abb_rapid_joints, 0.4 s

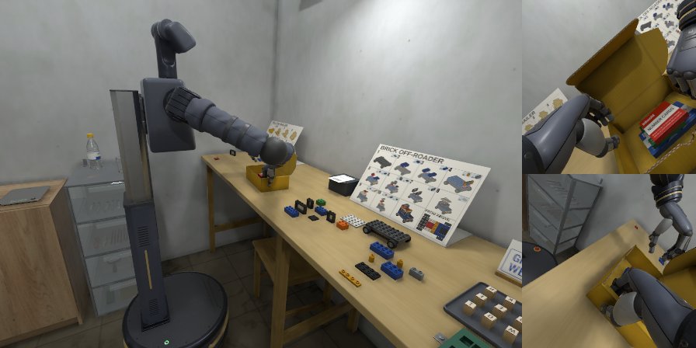R joints 60 40 -81 91 99 -57 -61, 473 -93 41, 0 1 -100, -17 99 1, 3, tips 16 36 123, 20 56 125, 5 53 125, -12 49 121, -28 53 110. L joints 70 48 -102 124 0 -62 90, 519 106 121, 38 -10 -92, -89 24 -40, 27, tips 15 -26 124, 21 -69 126, 4 -67 125, -13 -68 121, -27 -70 109. Torso joints 805. Base. Camera -91 -1088 477, 44 84 -32, 89 -46 3
T_ROB_R: MoveAbsJ [60.4,39.9,-81.5,91.1,99.5,-57.2,-60.5], vmax, fine, tool0;
T_ROB_R: g_MoveTo 3.2;
T_ROB_R: Set_thumb [15.9,36.5,123.5];
T_ROB_R: Set_index [20.3,56.4,124.6];
T_ROB_R: Set_middle [4.9,52.9,125.0];
T_ROB_R: Set_ring [-11.9,49.1,120.9];
T_ROB_R: Set_little [-28.0,53.0,109.6];
T_ROB_L: MoveAbsJ [70.1,47.9,-101.8,123.7,0.0,-62.1,90.1], vmax, fine, tool0;
T_ROB_L: g_MoveTo 27.2;
T_ROB_L: Set_thumb [15.1,-26.0,124.4];
T_ROB_L: Set_index [21.4,-69.2,125.8];
T_ROB_L: Set_middle [3.6,-67.1,124.9];
T_ROB_L: Set_ring [-12.7,-67.5,121.5];
T_ROB_L: Set_little [-27.4,-70.0,109.3];
Set_torso [805.4];
Set_base [0.0,0.0,0.0];

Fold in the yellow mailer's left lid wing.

T_ROB_R: MoveAbsJ [60.1,39.6,-81.7,90.6,99.5,-57.2,-61.0], vmax, fine, tool0;
T_ROB_R: g_MoveTo 0.0;
T_ROB_R: Set_thumb [14.9,66.5,109.5];
T_ROB_R: Set_index [19.9,41.1,117.7];
T_ROB_R: Set_middle [5.0,44.2,120.7];
T_ROB_R: Set_ring [-11.6,46.0,119.2];
T_ROB_R: Set_little [-27.9,53.0,109.6];
T_ROB_L: MoveAbsJ [79.1,56.1,-107.0,125.8,16.6,-43.3,73.3], vmax, fine, tool0;
T_ROB_L: g_MoveTo 26.9;
T_ROB_L: Set_thumb [15.3,-25.9,124.4];
T_ROB_L: Set_index [21.4,-68.2,125.8];
T_ROB_L: Set_middle [3.7,-67.2,124.8];
T_ROB_L: Set_little [-27.4,-70.2,109.3];
